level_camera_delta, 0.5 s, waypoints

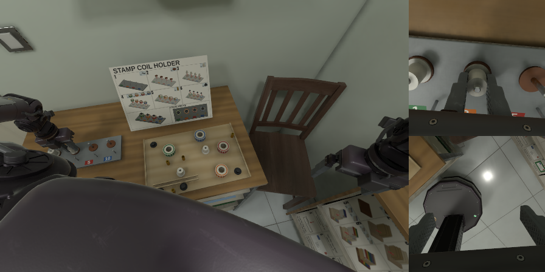R 345 433 134, 0 100 0, 93 0 -38, 110. L -594 684 360, 0 100 0, 97 0 23, 22. Base. Head 22 58. Camera 726, 0 85 53, 100 0 0

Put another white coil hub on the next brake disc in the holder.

R500500500500500500500 L500501500500500500514 B500500500
